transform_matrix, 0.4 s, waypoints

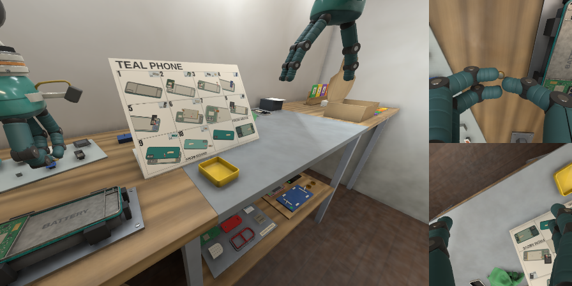R 510 -282 231, 0 0 -100, 0 100 0, 126, tips 0 -75 146, 12 74 147, -12 74 147. L 466 265 81, 1 0 -100, -90 -45 -1, 1, tips 0 10 129, 12 -10 132, -12 -5 129. Base. Camera 199 -12 228, 90 -12 -43, -13 -99 0
right matrix: -1.000 0.000 0.000 0.510 0.000 1.000 -0.001 -0.282 0.000 -0.001 -1.000 0.231; gripper: 0.126; thumb: 0.000 -0.075 0.146; index: 0.012 0.074 0.147; middle: -0.012 0.074 0.147
left matrix: 0.446 -0.895 0.010 0.466 -0.895 -0.446 0.004 0.265 0.001 -0.011 -1.000 0.081; gripper: 0.001; thumb: 0.000 0.010 0.129; index: 0.012 -0.010 0.132; middle: -0.012 -0.005 0.129
base: 0.000 0.000 0.000

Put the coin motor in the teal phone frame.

right matrix: -1.000 0.000 0.001 0.510 0.000 1.000 0.000 -0.282 -0.001 0.000 -1.000 0.232
left matrix: 0.438 -0.899 0.009 0.428 -0.899 -0.438 0.003 0.179 0.001 -0.009 -1.000 0.076; gripper: 0.000; thumb: 0.000 0.008 0.128; index: 0.012 -0.004 0.128
